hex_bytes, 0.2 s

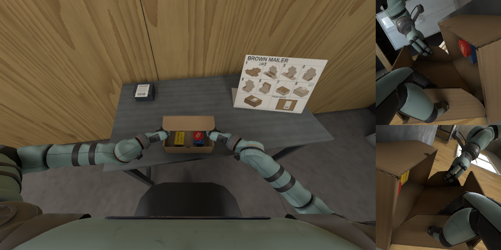R 107 487 311, -13 39 91, -98 -19 -6, 0, tips 14 36 102, 17 46 104, 4 47 104. L -103 486 314, 13 39 91, -98 18 6, 0, tips 13 -35 102, 17 -46 103, 4 -47 104. Base. Head 0 53. Camera 1424, 0 83 55, 100 0 0

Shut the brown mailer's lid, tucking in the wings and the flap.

8C47CE7CD7A66647CFFFF8008008008008008008008008008B68327CC83D662823FFF800800800800800800800800800800800800800800
